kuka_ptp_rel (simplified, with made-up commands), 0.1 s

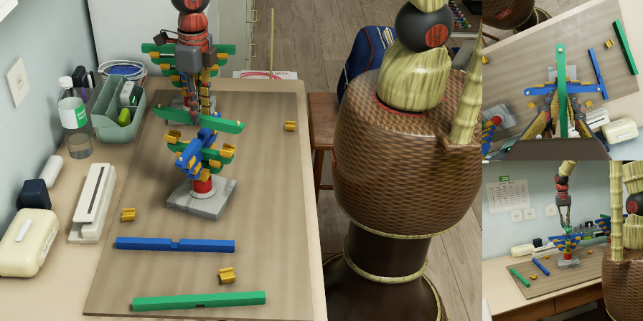R joints -10 13 20 102 0 45 -147, 554 93 280, -1 0 -100, 40 92 0, 17. Torso joints 262. Camera 493 1158 955, -3 -79 -61, -100 4 0

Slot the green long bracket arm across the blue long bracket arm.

PTP_REL {A1 0.29, A2 0.24, A3 0.32, A4 0.09, A5 0.59, A6 -0.74, A7 -1.11}
GRIP(0.0)
